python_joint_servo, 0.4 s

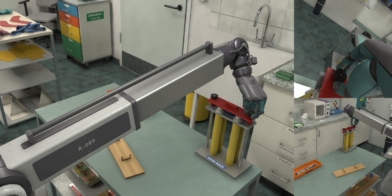R joints -13 100 329 -37 -102 92, 852 76 271, 1 0 -100, 7 -100 0, 19, tips 14 29 122, 24 64 123, 6 63 122, -8 28 64, -17 31 56. Torso joints 687. Base. Camera 147 -568 818, 37 79 -49, 91 -41 2
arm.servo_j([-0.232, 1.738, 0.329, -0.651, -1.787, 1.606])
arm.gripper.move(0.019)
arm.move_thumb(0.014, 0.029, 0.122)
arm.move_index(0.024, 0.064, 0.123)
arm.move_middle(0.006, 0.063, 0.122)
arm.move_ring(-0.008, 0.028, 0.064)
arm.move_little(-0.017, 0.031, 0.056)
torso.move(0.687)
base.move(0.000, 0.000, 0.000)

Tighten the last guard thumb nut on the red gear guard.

arm.servo_j([-0.233, 1.739, 0.330, -0.652, -1.789, 1.606])
arm.gripper.move(0.005)
arm.move_thumb(0.015, 0.034, 0.120)
arm.move_index(0.023, 0.061, 0.122)
arm.move_middle(0.006, 0.061, 0.122)
arm.move_ring(-0.008, 0.028, 0.062)
arm.move_little(-0.017, 0.031, 0.057)
